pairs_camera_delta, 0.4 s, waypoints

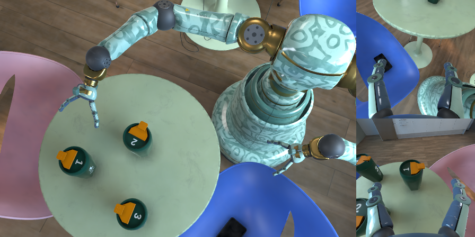R -274 -2 929, -37 91 19, -91 -39 14, 83, tips 0 -57 93, 0 56 93. L 286 119 1026, -78 25 57, -9 -95 29, 83, tips 0 50 96, 0 -49 97. Camera 1787, -1 -31 -95

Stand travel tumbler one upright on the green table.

R: position x=+1 y=-22 z=-23 rotation rx=+4.7 ry=+2.4 rz=-1.0 thumb thumb_x=+0 thumb_y=+0 thumb_z=+0 index index_x=+0 index_y=+0 index_z=+0 | L: position x=+0 y=+0 z=+0
